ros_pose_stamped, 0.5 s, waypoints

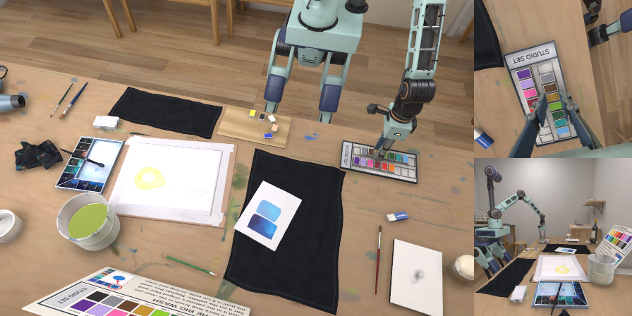R 464 293 34, 0 0 -100, -100 0 0, 29. Base. Camera 1176 5 936, -52 -16 -84, -26 97 -2
pose: {position: {x: 0.4638, y: 0.2929, z: 0.0339}, orientation: {x: -0.709, y: 0.705, z: 0.001, w: 0.001}}
gripper: {position: 0.0290}
base: {forward: 0.0000, left: 0.0000, turn_left: 0.000}

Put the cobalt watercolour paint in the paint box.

pose: {position: {x: 0.4630, y: 0.2931, z: 0.0352}, orientation: {x: -0.709, y: 0.705, z: 0.001, w: 0.001}}
gripper: {position: 0.0440}
